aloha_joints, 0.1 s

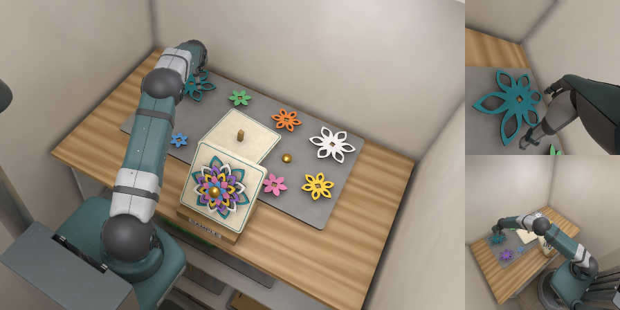R joints -22 59 63 19 -14, 750 283 88, 8 -12 -99, 84 54 1, 71, tips 15 -12 123, 15 104 124, 6 43 74. Torso joints 690. Base. Camera -218 -365 1209, 53 26 -81, 52 -85 7
[-0.380, 1.036, 1.100, 0.340, -0.237, 0.74, 0.015, -0.012, 0.123, 0.015, 0.104, 0.124, 0.006, 0.043, 0.074, 0.690, 0.000, 0.000, 0.000]

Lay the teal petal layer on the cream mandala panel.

[-0.407, 1.131, 0.955, 0.386, -0.278, 0.74, 0.015, -0.011, 0.123, 0.015, 0.105, 0.124, 0.006, 0.044, 0.074, 0.690, 0.000, 0.000, 0.000]
